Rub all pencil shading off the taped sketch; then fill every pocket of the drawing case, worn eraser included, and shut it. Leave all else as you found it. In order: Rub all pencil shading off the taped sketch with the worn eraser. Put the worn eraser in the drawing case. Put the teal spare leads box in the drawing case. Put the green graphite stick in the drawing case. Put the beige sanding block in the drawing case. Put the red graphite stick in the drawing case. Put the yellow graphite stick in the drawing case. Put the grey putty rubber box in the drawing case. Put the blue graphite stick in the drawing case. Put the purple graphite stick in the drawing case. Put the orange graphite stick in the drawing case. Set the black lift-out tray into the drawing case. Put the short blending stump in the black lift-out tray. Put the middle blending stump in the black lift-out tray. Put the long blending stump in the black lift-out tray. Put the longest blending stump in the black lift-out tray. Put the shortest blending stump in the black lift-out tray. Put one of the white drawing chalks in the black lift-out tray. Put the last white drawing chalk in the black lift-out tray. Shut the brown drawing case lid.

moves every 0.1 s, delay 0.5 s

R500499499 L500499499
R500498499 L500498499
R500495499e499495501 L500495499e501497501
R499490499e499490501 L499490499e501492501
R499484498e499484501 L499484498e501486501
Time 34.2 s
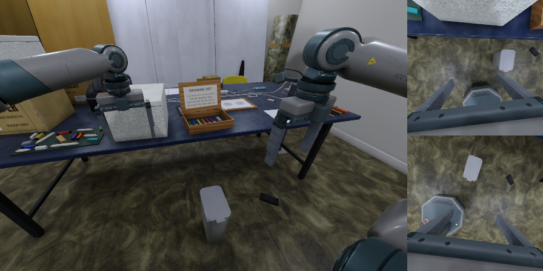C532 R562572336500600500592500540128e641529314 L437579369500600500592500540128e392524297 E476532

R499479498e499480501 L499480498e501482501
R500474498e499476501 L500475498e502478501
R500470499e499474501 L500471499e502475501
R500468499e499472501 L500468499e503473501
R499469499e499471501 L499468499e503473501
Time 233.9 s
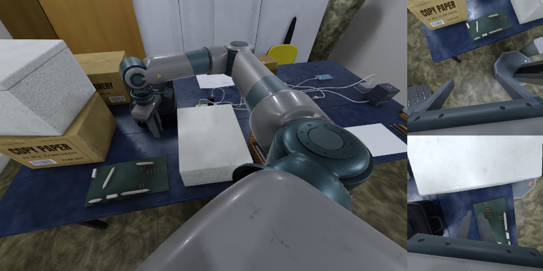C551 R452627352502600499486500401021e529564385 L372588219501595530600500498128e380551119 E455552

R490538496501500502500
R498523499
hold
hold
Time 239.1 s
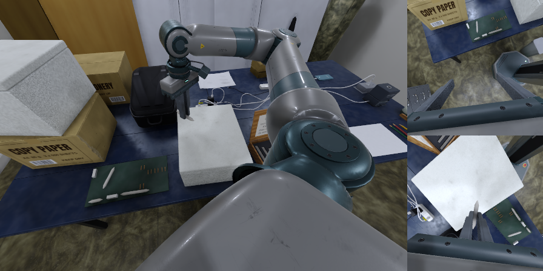C551 R488604360499600501437500422012e569553382 L371589219501595530600500498128e380551119 E455552

R590521498500519499500e577498415
R586530495500518499500e565497412
R582537492500516499500e554499412
R577546489500512499500e542496416
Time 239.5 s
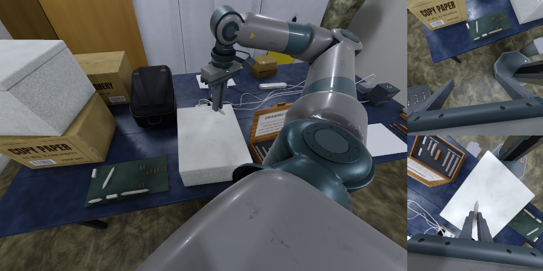C551 R520600363499600501419500441012e603550366 L371588220501595530600500498128e379551119 E455552

R572553487501508499500e532498422
R564562485e524500432
R557567483e515504446
R546572482e510507461
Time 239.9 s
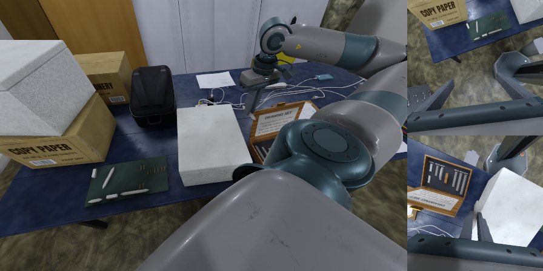C551 R551607363499600500408499462012e631549336 L371588220501595530600500498128e379551120 E455552

R537571482e506510474
R524562485
R514547488500500500500
R506527493
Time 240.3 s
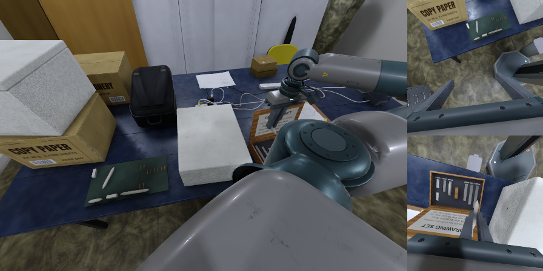C551 R577625359500600500404500473012e644549308 L371588220501595530600500498128e379551120 E455552

hold
R501502499
hold
hold
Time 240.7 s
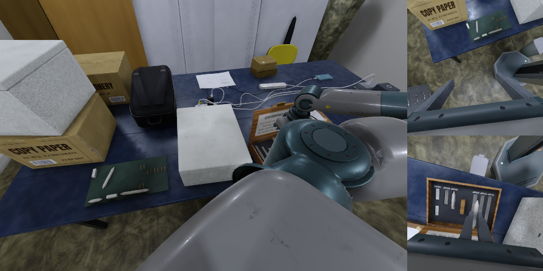C551 R591650353500600500404500473012e646552297 L371588220501595530600500498128e378551120 E455552

hold
hold
hold
hold
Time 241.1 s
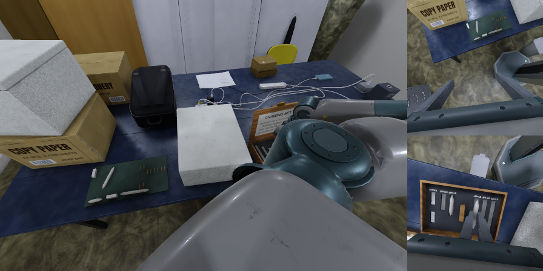C551 R593657351500600500404500473012e647553298 L371588220501595530600500498128e379551120 E455552

R499500500
hold
hold
hold
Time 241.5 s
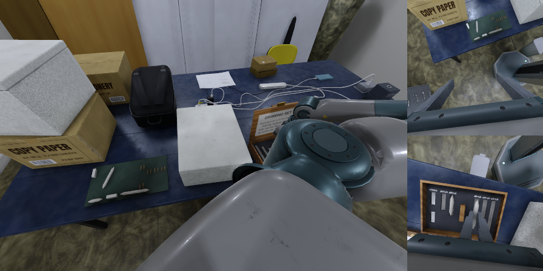C551 R593657351500600500404500473012e647553298 L371588220501595530600500498128e378551120 E455552

hold
hold
hold
R500508500
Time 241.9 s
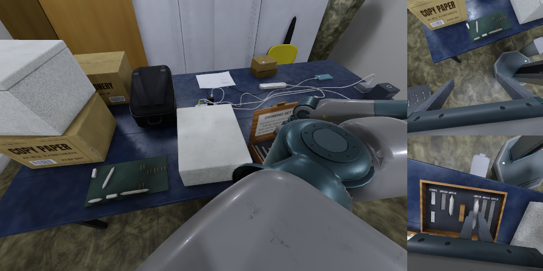C551 R593658351500600500404500473012e646553298 L371588220501595530600500498128e378551120 E455552

R500517500e499508505
R500521500e499510506
R500518500
R501515499
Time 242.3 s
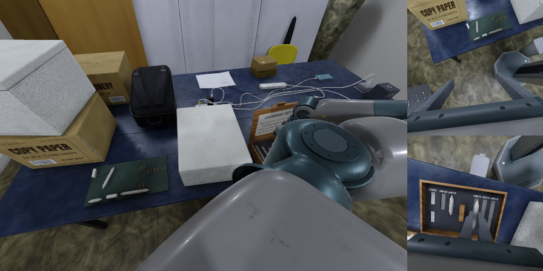C551 R593658351500600500404500473012e646553298 L371588220501595530600500498128e378551120 E455552

R500513500
R500509499
hold
hold
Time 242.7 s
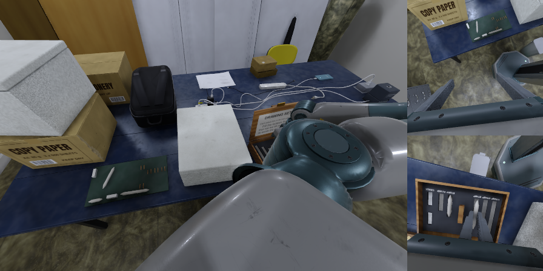C551 R593663352500600500404500473012e646555300 L371588220501595530600500498128e379551120 E455552

hold
R501499500500499500506
hold
R500498500
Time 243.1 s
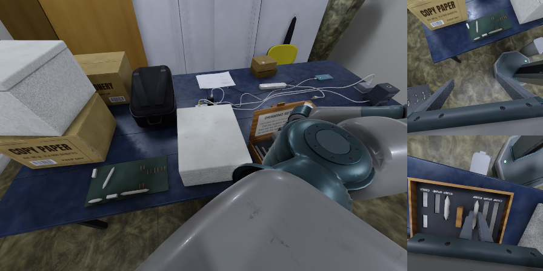C551 R593668352500600500404500473012e646557302 L371588220501595530600500498128e379551120 E455552

R500491500
R499481500
R494465506e502492494
R486451512500501500500
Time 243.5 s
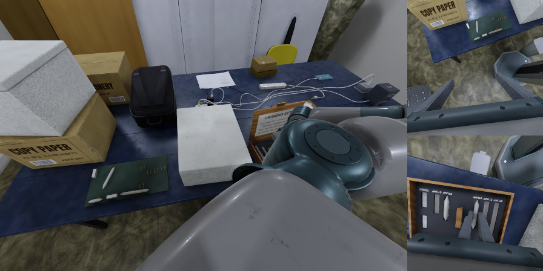C551 R593668351500600500404500473018e646557302 L371588220501595530600500498128e379551120 E455552

R475442519500502500500
R465438522500503500503e495493525
R455438522500503500500e491498537
R449441520500504500500e486500546 Le501500499
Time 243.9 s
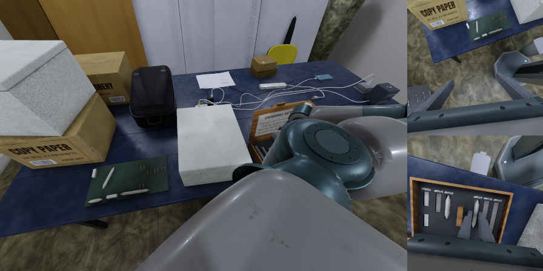C551 R593665352500600500404500472018e646556301 L371588220501595530600500498128e379551120 E455552

R442446517500504500500e481501557
R437451513500504500500e473503565
R431457509500504500500
R428463506500504500500
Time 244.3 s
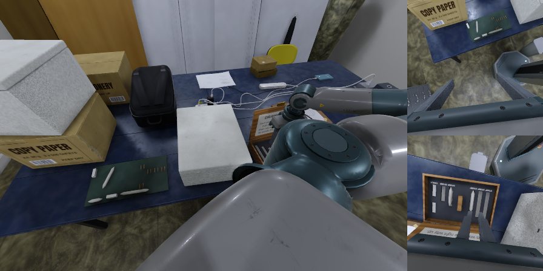C551 R585646358500600500403500474021e645552304 L371588220501595530600500498128e378551120 E455552

R424469502499504501500
R423475498499504501500
R421481494500504501500
R421486491500504500500
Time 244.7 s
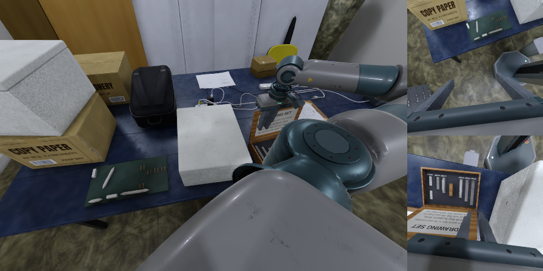C551 R566626364500600501402500479021e639553322 L371588220501595530600500498128e379551120 E455552

R420491488500504500500
R421496487500504501500e416495554 Le500501500
R421501484500504501500e414494545
R422504483500504501500
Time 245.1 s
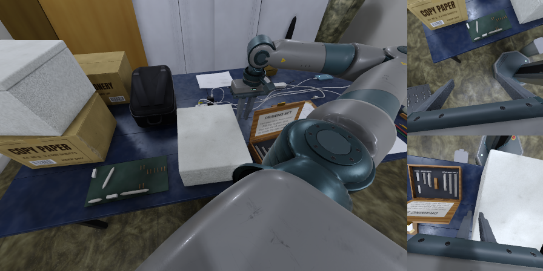C551 R539615366500600500401500484021e622552349 L371588220501595530600500498128e379551120 E455552

R422509481500504501500
R423512480500504501500
R424516479500504501500
R425518478500504501500e413508508
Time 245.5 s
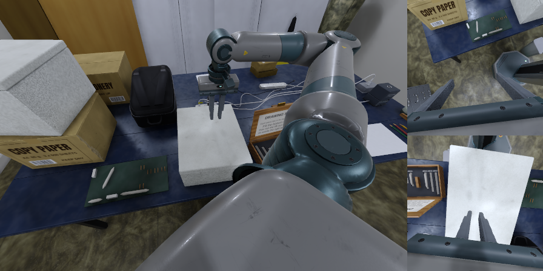C551 R511611362501600500401501489021e594551372 L371588220501595530600500498128e379551119 E455552

R426521477500504501500e417510502
R427523476500504501500e419512496
R429526476501503501500e421517490
R429528476501503501500e426518486
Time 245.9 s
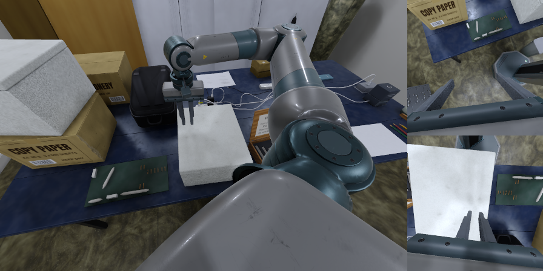C551 R483614356501600500400501494021e563550384 L371588220501595530600500498128e379551119 E455552

R431531476500503501500e429520481
R432533476500504502500e431520476
R433535475500504502500
R434536475501504502500
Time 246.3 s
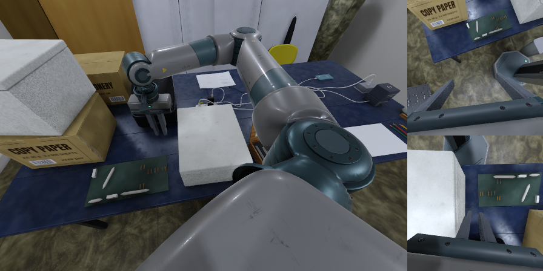C551 R456621349501600500400501499021e532554385 L371588219501595530600500498128e380551119 E455552

R436539475501503501500
R437541475501503501500
R442542476500503501500
R448541479500503502500
